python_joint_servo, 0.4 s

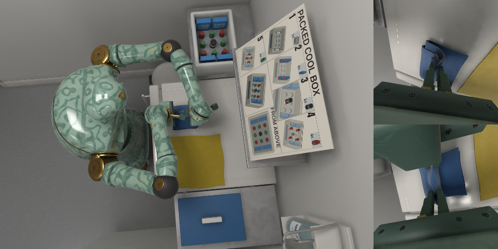R joints 139 21 -101 129 -113 77 -91, 432 2 68, 34 24 -91, 4 -97 -23, 9. L joints 126 2 -98 77 -112 130 30, 502 1 68, -18 23 -96, 3 -97 -24, 9. Torso joints 155. Base. Camera 470 -306 1277, 1 21 -98, 100 -5 0
right.servo_j([2.430, 0.358, -1.763, 2.256, -1.973, 1.344, -1.580])
right.gripper.move(0.009)
left.servo_j([2.193, 0.027, -1.704, 1.335, -1.949, 2.265, 0.529])
left.gripper.move(0.009)
torso.move(0.155)
base.move(0.000, 0.000, 0.000)

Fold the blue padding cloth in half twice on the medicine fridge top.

right.servo_j([2.398, 0.397, -1.788, 2.301, -2.032, 1.311, -1.537])
right.gripper.move(0.005)
left.servo_j([2.174, -0.012, -1.724, 1.302, -1.959, 2.257, 0.534])
left.gripper.move(0.005)
